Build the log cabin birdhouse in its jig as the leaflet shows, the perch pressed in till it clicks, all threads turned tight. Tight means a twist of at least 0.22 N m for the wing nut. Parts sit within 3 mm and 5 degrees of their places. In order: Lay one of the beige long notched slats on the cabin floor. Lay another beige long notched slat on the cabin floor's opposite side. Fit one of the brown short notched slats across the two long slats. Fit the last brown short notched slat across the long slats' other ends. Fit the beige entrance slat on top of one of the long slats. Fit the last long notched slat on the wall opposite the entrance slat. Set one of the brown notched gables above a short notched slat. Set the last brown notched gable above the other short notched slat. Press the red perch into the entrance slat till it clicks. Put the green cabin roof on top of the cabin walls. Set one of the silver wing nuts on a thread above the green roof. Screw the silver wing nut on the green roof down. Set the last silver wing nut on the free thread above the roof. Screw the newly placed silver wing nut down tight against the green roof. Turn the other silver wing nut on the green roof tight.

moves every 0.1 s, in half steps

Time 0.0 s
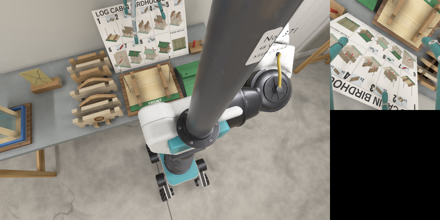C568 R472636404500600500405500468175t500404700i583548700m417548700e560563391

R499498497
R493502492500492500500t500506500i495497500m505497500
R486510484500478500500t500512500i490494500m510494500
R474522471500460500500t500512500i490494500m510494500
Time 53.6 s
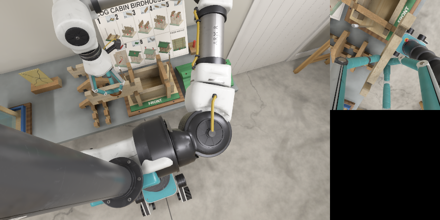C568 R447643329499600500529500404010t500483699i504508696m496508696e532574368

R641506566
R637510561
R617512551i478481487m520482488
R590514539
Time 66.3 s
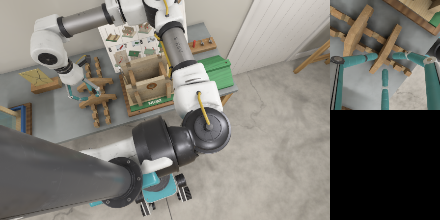C568 R412672338500600500530500404039t500474700i522513699m478513699e494591369

hold
hold
R499518497500502500500
R500538496
R500554496500502500500
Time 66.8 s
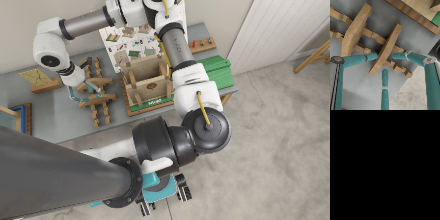C568 R412676338500600500529500404039t500474700i522513699m478513699e494593369

R500554496
R497538496
R499520497
hold
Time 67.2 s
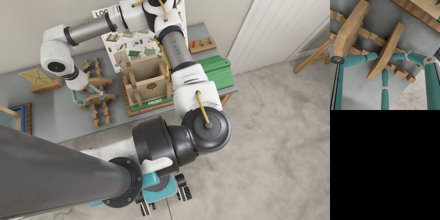C568 R412682338500600500529500404039t500474700i522513699m478513699e494597369

hold
hold
Rt500503500i499499501m501499501
Rt500509500i494496501m506496501
Rt500512500i490494500m510494500
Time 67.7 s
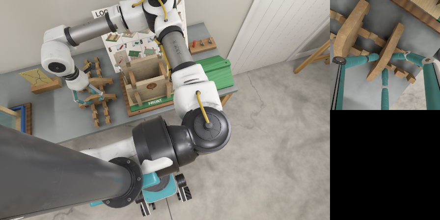C568 R412682338500600500529500404030t500480700i519511700m481511700e494597369

Rt500506500i494497500m506496500
Rt500508497i490494496m510494496
Rt500518493i481487491m520487491
Rt500528488i470480484m530480484
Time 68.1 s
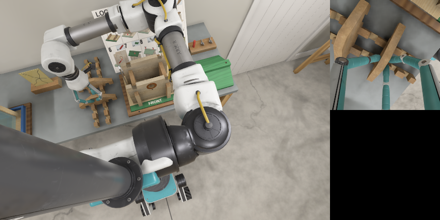C568 R412682338500600500529500404013t500483699i507508696m494508697e494597369

Rt500528488i477481488m523481487
R499494497t500531487i483480490m516480490
R499472497t500528489i484478490m515478490
R501442498500504500500i485477490m515477490
